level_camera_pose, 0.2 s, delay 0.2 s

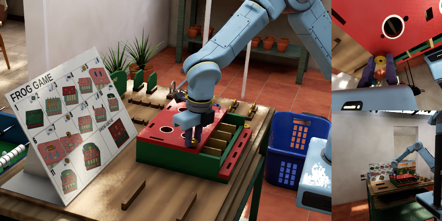R 113 616 1166, 0 100 0, 71 0 70, 25. Camera 730, 2 42 91, 100 -5 0
R528654542500600500571500570025

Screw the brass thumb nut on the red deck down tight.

R529654539499600501600501491000
